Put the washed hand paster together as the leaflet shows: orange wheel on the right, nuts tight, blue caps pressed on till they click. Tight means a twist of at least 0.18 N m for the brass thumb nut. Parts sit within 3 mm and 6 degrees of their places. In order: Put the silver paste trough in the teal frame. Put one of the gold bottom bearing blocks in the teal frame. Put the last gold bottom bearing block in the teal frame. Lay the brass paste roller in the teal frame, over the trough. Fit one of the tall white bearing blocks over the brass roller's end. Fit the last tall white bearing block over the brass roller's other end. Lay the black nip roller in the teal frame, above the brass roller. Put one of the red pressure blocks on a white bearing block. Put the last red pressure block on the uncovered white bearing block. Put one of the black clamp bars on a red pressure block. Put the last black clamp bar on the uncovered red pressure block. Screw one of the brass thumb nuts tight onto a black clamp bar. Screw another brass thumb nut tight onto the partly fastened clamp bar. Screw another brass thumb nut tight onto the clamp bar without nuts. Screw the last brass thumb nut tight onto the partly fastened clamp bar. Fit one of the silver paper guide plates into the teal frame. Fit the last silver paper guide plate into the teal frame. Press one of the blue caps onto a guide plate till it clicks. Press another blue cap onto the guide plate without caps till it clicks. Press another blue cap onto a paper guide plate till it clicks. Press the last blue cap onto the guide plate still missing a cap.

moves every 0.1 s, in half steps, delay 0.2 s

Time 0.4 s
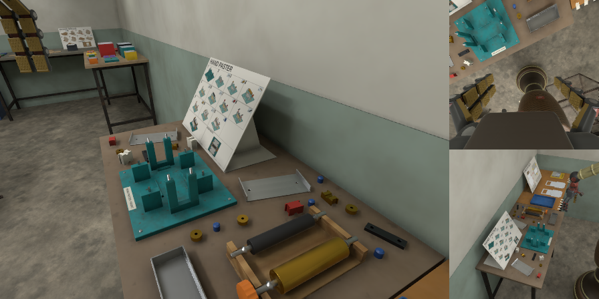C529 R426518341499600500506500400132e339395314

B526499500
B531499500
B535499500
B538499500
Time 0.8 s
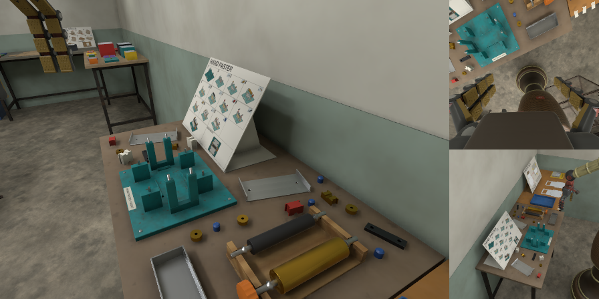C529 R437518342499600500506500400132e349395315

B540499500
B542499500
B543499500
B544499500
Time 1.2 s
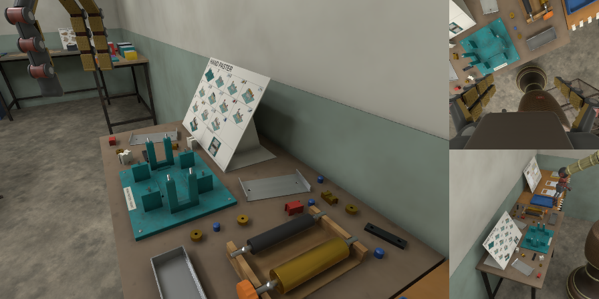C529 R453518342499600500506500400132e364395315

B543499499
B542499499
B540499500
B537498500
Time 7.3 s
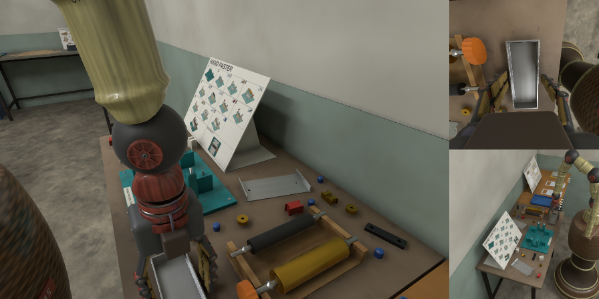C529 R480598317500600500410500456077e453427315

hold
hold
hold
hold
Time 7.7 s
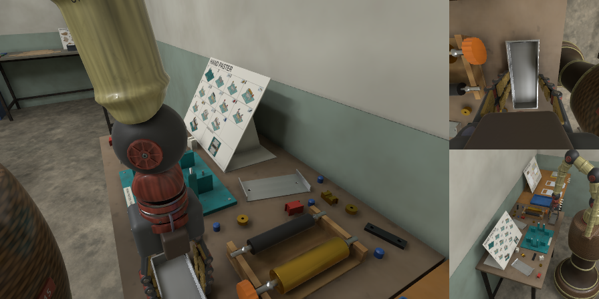C529 R480598317500600500410500456065e453427315

hold
hold
R498484500
R498468501
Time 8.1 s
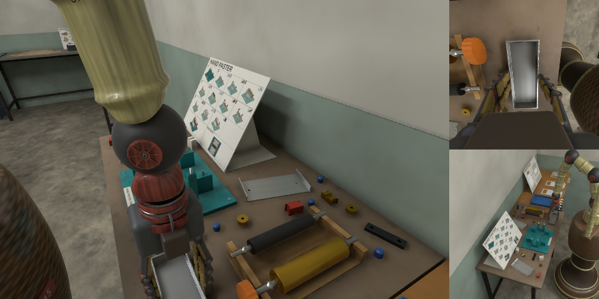C529 R480598317500600500410500456065e453427315

R490444508
R477424517
R464416534
R454418550
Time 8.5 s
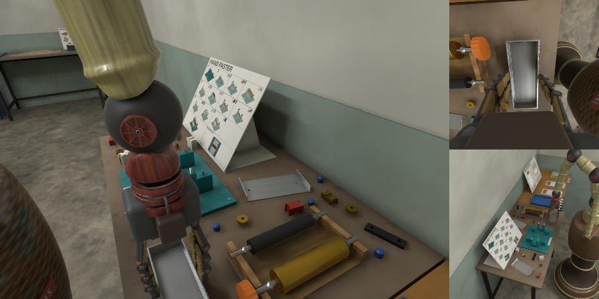C529 R479590319500600500410500456065e448422316

R450428566
R452438574
R454448583
R457454588
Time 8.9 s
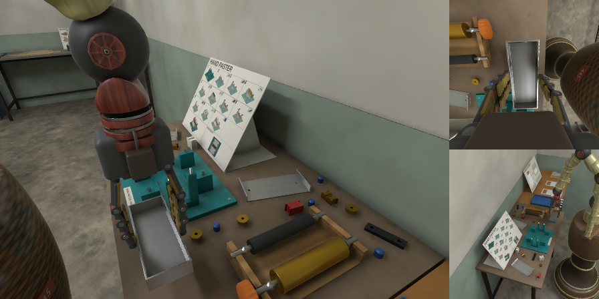C529 R470574331501600499410500456065e430409320

R462460593
R467468597
R476472601
R483478605
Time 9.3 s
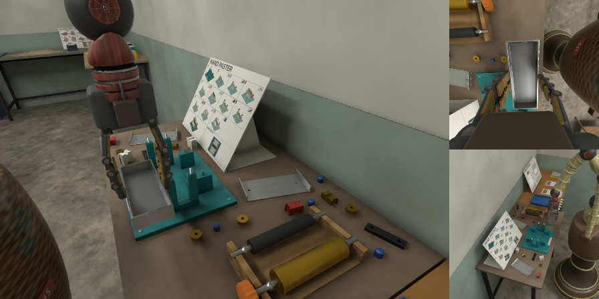C529 R461565351501600498410500456065e417404327

R493484608
R500488605
R506494599
R509500587
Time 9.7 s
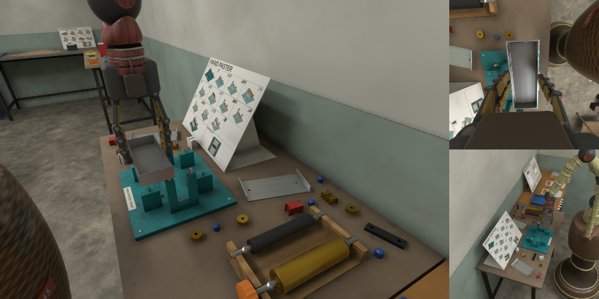C529 R459561374500600498410500456065e414404335

R511506569
R512508551
R509510529
R505508514
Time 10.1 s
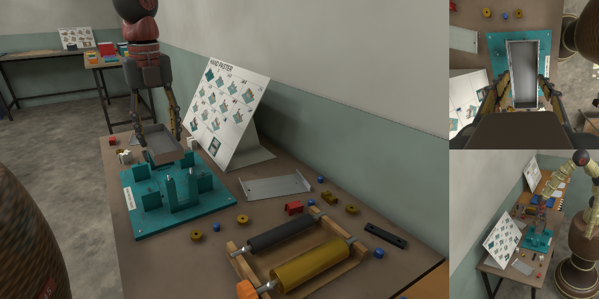C529 R461562392500600499410499456065e417408345

R499504504
hold
hold
hold
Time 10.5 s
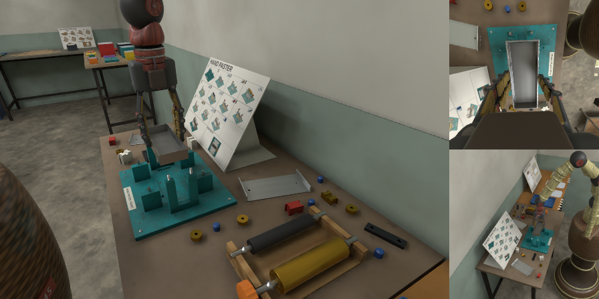C529 R462565395500600499410499456065e419410349

hold
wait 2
R499508498
R499524498
R500550498500498500500
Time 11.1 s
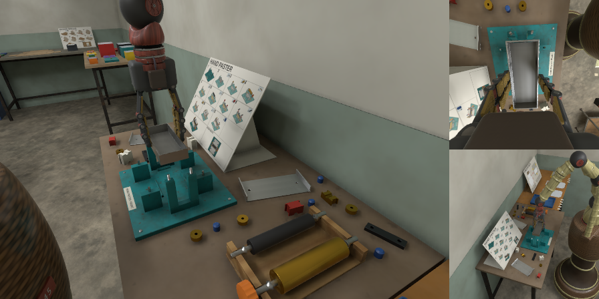C529 R462565395500600500410500456065e419410349

R500568500
R498574500500500500500
R498568500
R497558495
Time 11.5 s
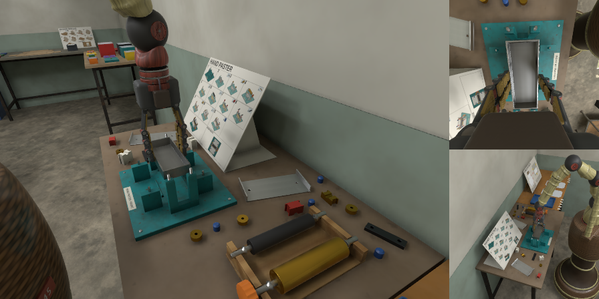C529 R463577395499600499411499455065e425416355

R497544495
R497532497
R499522498
R499514498
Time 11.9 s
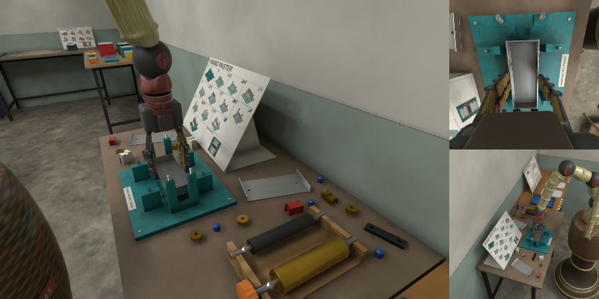C529 R462590395499600499410499456065e431425361

R499508498
R498506500
R496506499
R497502497
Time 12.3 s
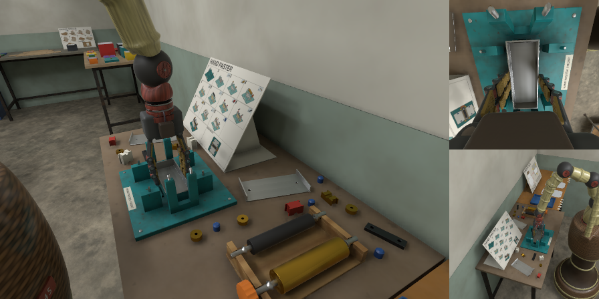C529 R462594395500600499410499456065e433428363

R499498498500500500513
hold
R499496498
hold
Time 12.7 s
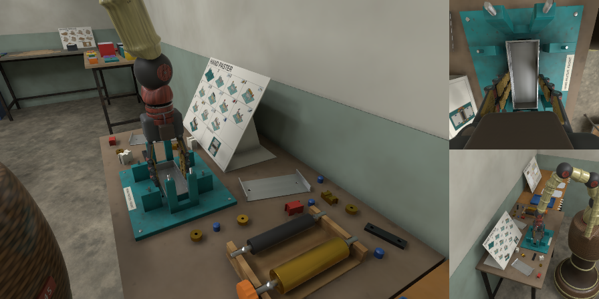C529 R462595395500600499410499456065e433429364

hold
hold
hold
hold
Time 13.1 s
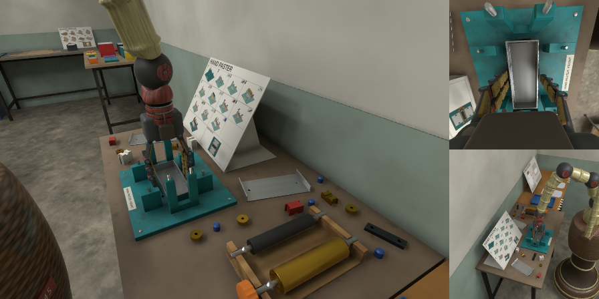C529 R462595395499600499410499456078e433429364

R499486498
R498470500500498500460
R497446503500498500460
R497428512500494500460
R496420532500484500500
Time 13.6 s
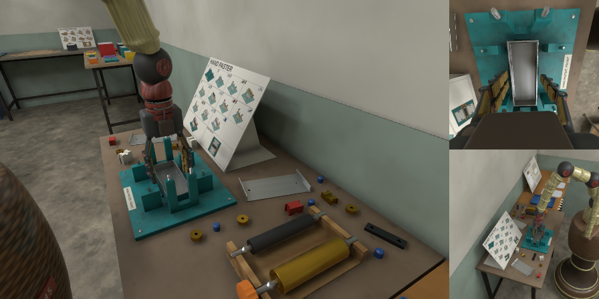C529 R462591395499600499411499455078e432427363

R491420551500472500460
R488430569500466500500
R484444577500464502500
R483460580500464502500
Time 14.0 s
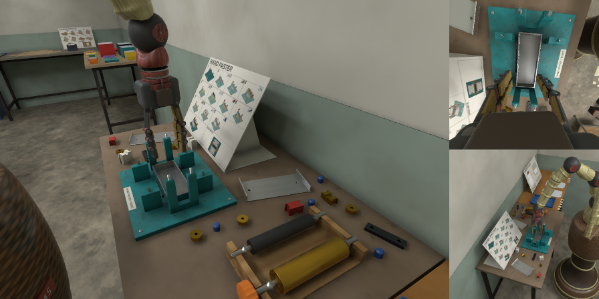C529 R461575404500600500418500442056e424418359

R483472580500464500500
R481484582502466500500
R481496582502466500500
R482512580502464500500
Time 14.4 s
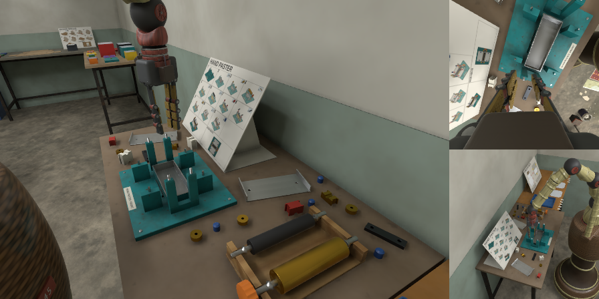C529 R458567422500600499437499422035e420417364

R482524578502464500500
R485538575502464500500
R486546571502466500500
R487552559502470500500
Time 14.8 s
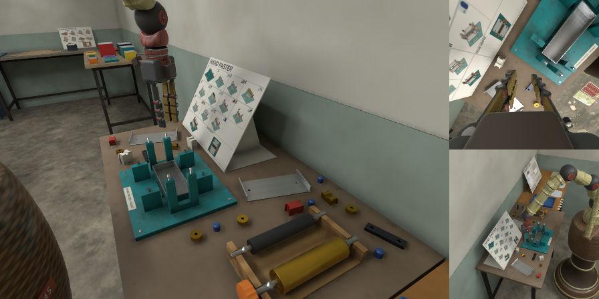C529 R454572439500600499460499408035e419424374

R490552545502474499500
R494548530502480499500
R496540515504486499500
R497528505504492499500
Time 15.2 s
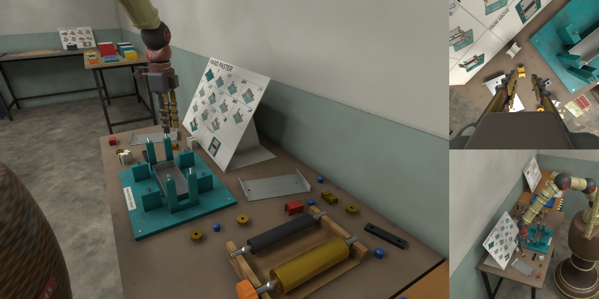C529 R452583452500600498481498402035e420435386

R498514501502494500500
R498504500
hold
hold
